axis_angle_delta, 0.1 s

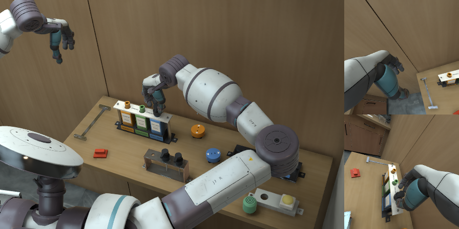R 721 -151 168, -1 0 -100, 69 72 0, 33, tips 21 31 153, 34 86 154, 9 84 155. L 741 178 375, 0 0 -100, -100 0 0, 64, tips 21 -16 153, 34 -100 155, 9 -100 155. Camera -487 -535 1301, 70 19 -68, 20 -98 -7

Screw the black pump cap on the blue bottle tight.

right gripper: 2.7; thumb: 0.0 0.4 0.0; index: 0.0 -0.3 0.0; middle: 0.0 -0.5 0.0
left gripper: 6.4; thumb: 0.0 0.0 0.0; index: 0.0 0.0 0.0; middle: 0.0 0.0 0.0
